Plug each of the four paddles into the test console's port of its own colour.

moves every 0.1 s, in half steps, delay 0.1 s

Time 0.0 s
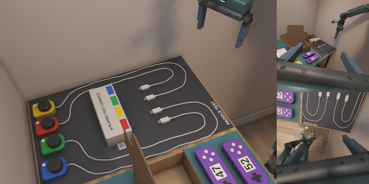C550 R552617397500600500429500570110e586524453 L632589303414511551551499586110e730633300

hold
B503502498
B511508494
B523516488
B533523482
B539527478
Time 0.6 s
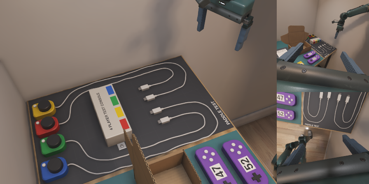C550 R551617393500600500431500572110e586524449 L628589297416511553553499585110e727633293

B542529476
B542529477
B539527479
B532522482
B522516487
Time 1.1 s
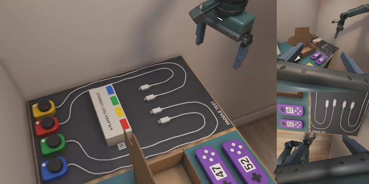C550 R547617378500600500437500578110e587524431 L616589275421511560560498580110e714633264

B511508494
hold
hold
hold
hold
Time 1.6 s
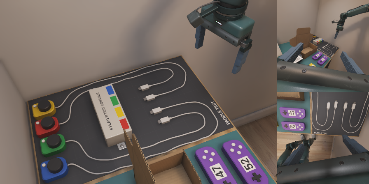C550 R546617375500600500438500579110e587524426 L613589271422511561561499579110e710633256

hold
hold
hold
R493506502499502504460
R483512505497506508460
R469524508495510515460
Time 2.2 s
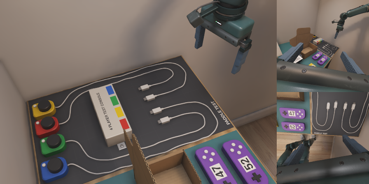C550 R545617375499600500439500579110e587524426 L613589271422511561561499579110e710633256

R456540510490514522460
R447560513487518529460
R440574515486522533460
R444580514484520533460e472536494
R454582511483518530462e473552503
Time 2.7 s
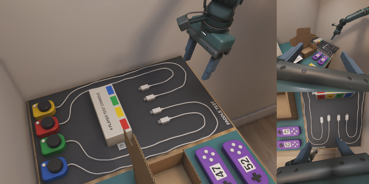C550 R533630379477597493452495588065e584530427 L613589271422511561561499579110e710633256

R461586507482516526500
R464590504481516525500
R471586505484512522500
R478572501491508514500
R485552501
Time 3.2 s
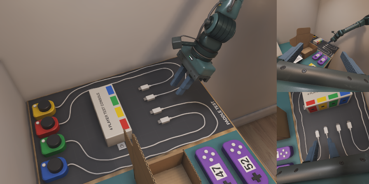C550 R522654381453586483466500594027e583558436 L613589271422511561561499579110e710634256

R491534501
R496518501
hold
hold
hold
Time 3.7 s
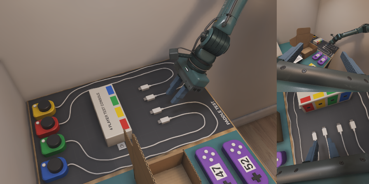C550 R520662382450585483468500595027e587574439 L613589271422511561561499579110e710633256

R494504500499500502500
R484512498
R472522496499498502500
R464530494499496502500
R463532491499496502500
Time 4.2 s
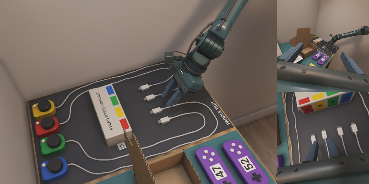C550 R515666382449584482467500595027e588581439 L613589271422511561561499579110e710634256

R467532492501496503500
R476532496
R488530498
R496524499500500500500
R500518500
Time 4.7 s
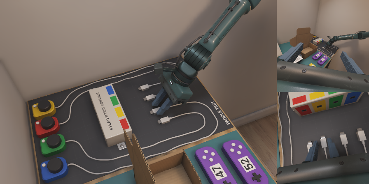C550 R509674381449584482465500594027e589595434 L613589271422511561561499579110e710634256

R500510500
hold
hold
R500500500500500500473
hold
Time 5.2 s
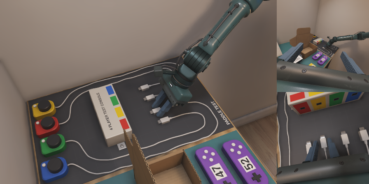C550 R509676380449584482465500594025e589597433 L613589271422511561561499579110e710634256

hold
hold
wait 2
R496496499
R489490496
R476482502
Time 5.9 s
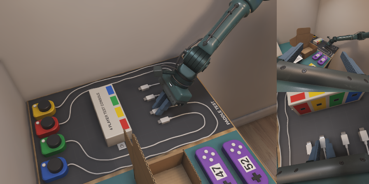C550 R508676380449584482465500594015e589597433 L613589271422511561561499579110e710634256

R461476514
R450476533
R445486555
R444492567
R446494568
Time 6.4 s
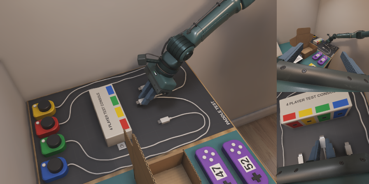C550 R496671389449584481465500594015e586594431 L613589271422511561561499579110e710634256

R449496554
R454500535
R461502514
R470502500
R481502493
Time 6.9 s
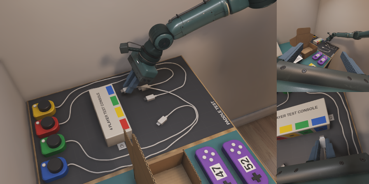C550 R484670400449584481465500594015e582598424 L613589271422511561561498579110e710634256

hold
hold
hold
R494500500500498500500
R490500499
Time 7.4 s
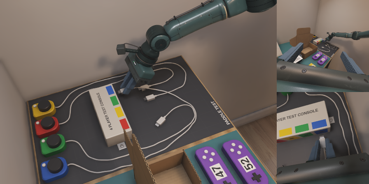C550 R482671399449584481465500594015e580599421 L613589271422511561561499579110e710634256

R489500496
R489500496
R487500495
R485498495
R483498494
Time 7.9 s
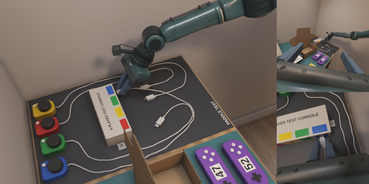C550 R479671398449584481465500594015e578600416 L613589271422511561561499579110e710634256

R480498491
R478498490
R480498491
hold
hold
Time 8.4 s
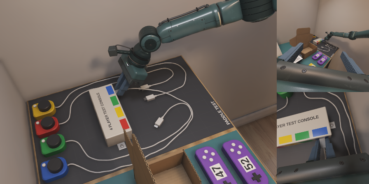C550 R478671398451585481465501594015e575601411 L614589271422511561561499579110e710633256

R489498496
R496498499
R501498498
R503498499
hold
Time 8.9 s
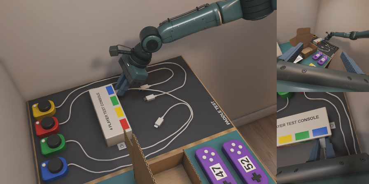C550 R478671398449584481465500594015e576601414 L613589271422511561561498579110e710634256

hold
hold
R501498498500498500511
hold
R500500500
R501500503
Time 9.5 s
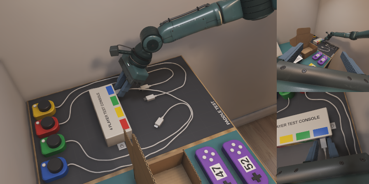C550 R478671397449584481464500593026e576601414 L613589271422511561561499579110e710633256

R503494503
R511486506
R523474506
R537468504500502500500
R554478496499506502500
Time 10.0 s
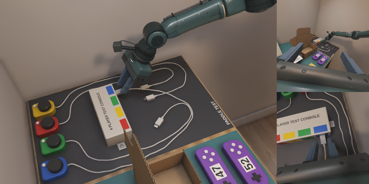C550 R481666399449584481464500593026e579599420 L613589271422511561561498579110e710634256

R569494486497506501500
R569502480498506499500
R558502480498506499500
R541502485
R526502492500502500500
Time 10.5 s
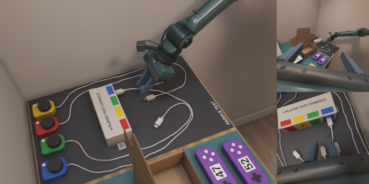C550 R498665394447583483469500595026e586587435 L613589271422511561561498579110e710634256

hold
R503500499
hold
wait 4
R499500502
hold
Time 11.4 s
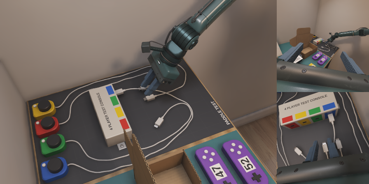C550 R500665393447583484470499595026e586585436 L613589271422511561561499579110e710634256

hold
hold
R504508501500498500495
R509516503500496500500
R517526506499494497500
R519532507498492499500
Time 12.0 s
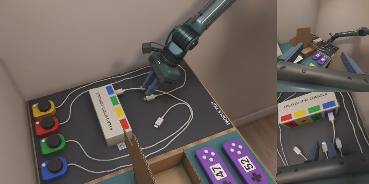C550 R501667394447583483469500595021e587585436 L613589271422511561561499579110e710634256

R514534503500494500500
R508532501
R502524501
R500520500
hold
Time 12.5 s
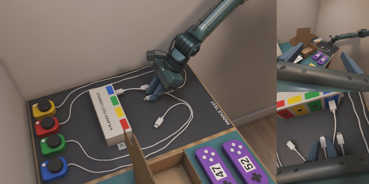C550 R504675395449584481465500594021e588590436 L613589271422511561561498579110e710634256

hold
hold
R500500500500500500478
hold
hold
hold
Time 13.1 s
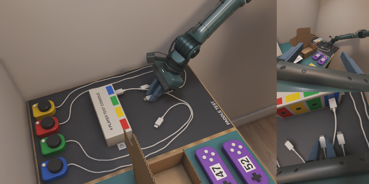C550 R504676395449584481465500594016e588591435 L613589271422511561561499579110e710634256

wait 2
R499496502
R498488499
R495474496
R493458491
R486460474
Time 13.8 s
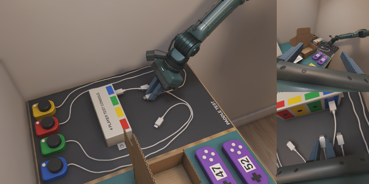C550 R503673394449584481465500594015e588589436 L613589271422511561561499579110e710634256

R478478450
R470492436
R471500439
R472506452
R472510467
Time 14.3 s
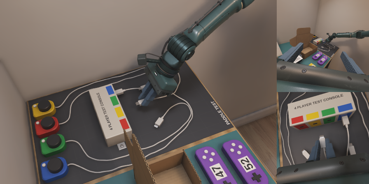C550 R497668382449584481465500594015e585595429 L613589271422511561561498579110e710634256

R473512480
R479512488
R487508493
R494502498
hold
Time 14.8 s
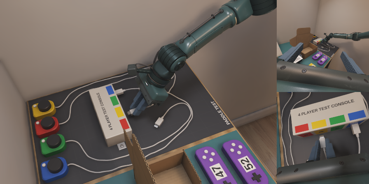C550 R491671377449584481465500594015e582602421 L613589271422511561561499579110e710634256

hold
R496502499
R492502499499500502500
R491500497
R491498497
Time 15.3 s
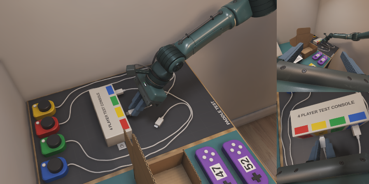C550 R489671377448583480465500594015e581602420 L613589271422511561561498579110e710634256

R489500496
R485500495
R482500491
R477500492
R477500492
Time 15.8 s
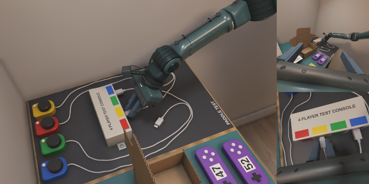C550 R487671376449584481465500594015e580603417 L614589271422511561561499579110e710634256

R477500492
hold
hold
R489500496
R496498501
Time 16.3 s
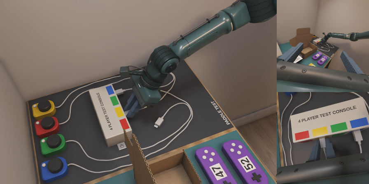C550 R486671375450584481465500594015e579604415 L614589271422511561561499579110e710634256

R500498500
R502498501
hold
hold
hold
R500500500500500500511
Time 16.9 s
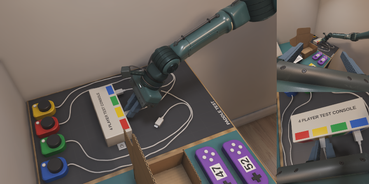C550 R486671375448583480465500594015e580603416 L613589271422511561561498579110e710634256

hold
hold
R502500501
R506494502
R511484504
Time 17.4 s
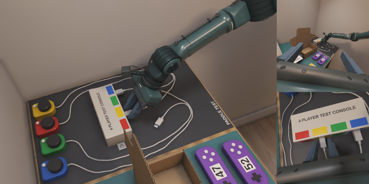C550 R487671375448583480465500594026e580603416 L613589271422511561561499579110e710634256

R520474505500498500500
R529470502500494500500
R529478495500484500500e505470534
R527492489501474498500
R528498482501470498500
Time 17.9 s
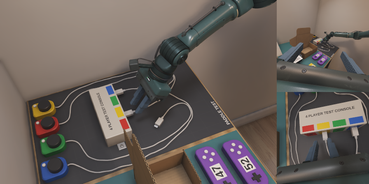C550 R493665375450583476457500590026e582598424 L613589271422511561561498579110e710634256

R531502479500468500500
R533504480500466500500
R530502481501466498500
R530502481501468498500
R530502481500468500500
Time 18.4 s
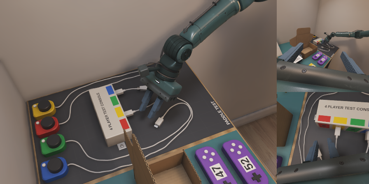C550 R501665369460584463431500573026e583595428 L613589271422511561561499579110e710634255

R528500482500472500500
R522500486501478498500
R516502491501484498500
R510502495500490500500
R505500498
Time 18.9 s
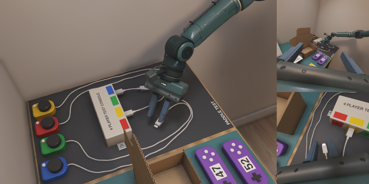C550 R507665366470584455417500556026e583594428 L613589271422511561561499579110e710634255

hold
hold
hold
R502506505
R507514511
R509524516
